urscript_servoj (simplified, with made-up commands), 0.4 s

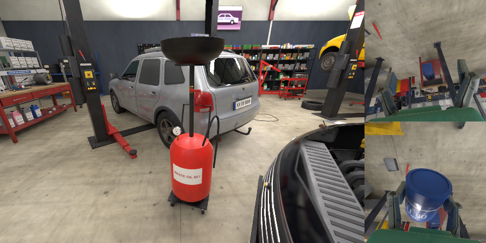R joints 147 14 36 99 -43 -54 48, 529 -160 1029, 21 0 -98, 0 100 0, 73. L joints 162 -6 10 113 -31 -19 48, 552 221 1040, 55 10 -83, -17 99 0, 116. Torso joints 233. Base. Camera 83 2635 1409, -92 -14 -36, -15 99 -1
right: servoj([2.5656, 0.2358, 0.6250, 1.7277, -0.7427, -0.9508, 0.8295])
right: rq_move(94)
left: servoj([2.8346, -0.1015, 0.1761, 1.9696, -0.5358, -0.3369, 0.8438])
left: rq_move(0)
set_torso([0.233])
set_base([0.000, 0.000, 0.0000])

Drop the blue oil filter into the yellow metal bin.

right: servoj([2.5663, 0.2358, 0.6255, 1.7268, -0.7424, -0.9521, 0.8291])
right: rq_move(115)
left: servoj([2.8338, -0.1014, 0.1759, 1.9691, -0.5359, -0.3367, 0.8438])
set_base([0.133, 0.017, -0.0092])
